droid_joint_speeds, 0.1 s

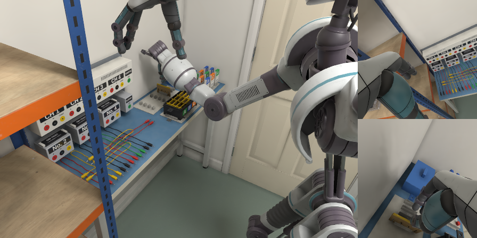R joints 55 12 24 74 -42 -97 68, 727 -648 913, 7 -2 -100, -26 -96 0, 12, tips 21 42 153, 29 74 155, 6 74 155. L joints 13 141 36 130 112 -56 65, 495 152 1417, 0 0 -100, -100 0 0, 119, tips 21 14 152, 30 -130 154, 6 -130 154. Torso joints 525. Base. Camera 273 730 1651, 20 -79 -58, -96 -28 4

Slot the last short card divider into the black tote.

[-0.05, -0.04, 0.01, -0.10, 0.00, 0.11, 0.11, 0.90, 0.000, 0.000, 0.000, 0.000, 0.000, 0.000, 0.000, 0.000, 0.000, 0.00, -0.01, 0.00, 0.00, 0.00, 0.00, 0.00, 0.00, 0.000, 0.000, 0.000, 0.000, 0.000, 0.000, 0.000, 0.000, 0.000, 0.000, 0.000, 0.000, 0.00]
